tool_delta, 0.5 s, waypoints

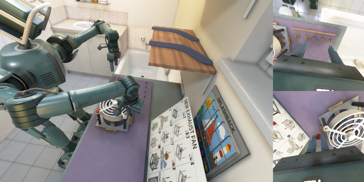R 13 516 409, 8 98 16, -92 1 39, 15. L -120 487 790, 1 100 1, 21 -1 98, 70. Base. Camera 675, 5 66 75, 100 -7 0

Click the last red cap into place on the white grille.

R511532498499500500485 L500500500 B500500500
